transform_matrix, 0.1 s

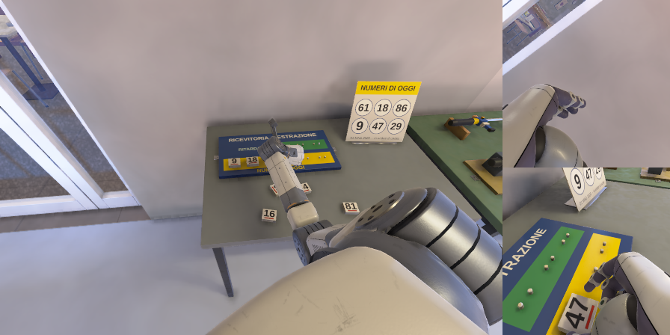R 517 -591 57, 46 -31 -83, -55 -83 0, 36, tips 14 11 124, 15 80 125, 6 44 67, -9 40 60, -21 39 54. L 529 47 594, 21 -97 11, -98 -21 -4, 96, tips 15 12 123, 21 -106 124, 4 -106 125, -13 -107 122, -28 -104 102. Base. Head -40 48. Camera 111 -50 712, 52 -43 -74, -64 -77 0
right matrix: 0.692 -0.553 0.463 0.517 -0.460 -0.833 -0.307 -0.591 0.556 -0.001 -0.831 0.057; gripper: 0.036; thumb: 0.014 0.011 0.124; index: 0.015 0.080 0.125; middle: 0.006 0.044 0.067; ring: -0.009 0.040 0.060; little: -0.021 0.039 0.054
left matrix: -0.061 -0.976 0.209 0.529 0.098 -0.214 -0.972 0.047 0.993 -0.039 0.109 0.594; gripper: 0.096; thumb: 0.015 0.012 0.123; index: 0.021 -0.106 0.124; middle: 0.004 -0.106 0.125; ring: -0.013 -0.107 0.122; little: -0.028 -0.104 0.102
base: 0.000 0.000 0.000
head: -0.691 0.839

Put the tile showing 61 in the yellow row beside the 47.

right matrix: 0.748 -0.478 0.461 0.490 -0.406 -0.878 -0.253 -0.557 0.526 0.003 -0.851 0.070; gripper: 0.041; thumb: 0.015 0.009 0.124; index: 0.015 0.085 0.125; middle: 0.006 0.044 0.072; ring: -0.010 0.040 0.064; little: -0.020 0.038 0.057
left matrix: -0.061 -0.976 0.209 0.528 0.098 -0.215 -0.972 0.048 0.993 -0.039 0.109 0.594
